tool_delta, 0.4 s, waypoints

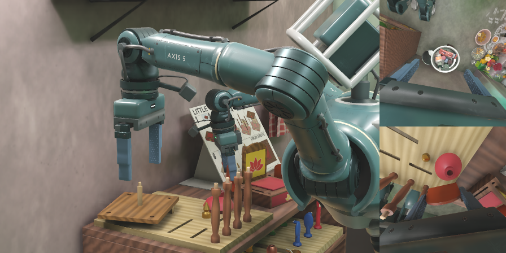R 117 485 1730, 17 99 2, -15 1 99, 79. L -85 290 1082, 0 100 0, -36 0 -93, 110. Base. Camera 1403, 0 20 98, 100 0 0

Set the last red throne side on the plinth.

R427598516490499442491 L500500500 B500500500
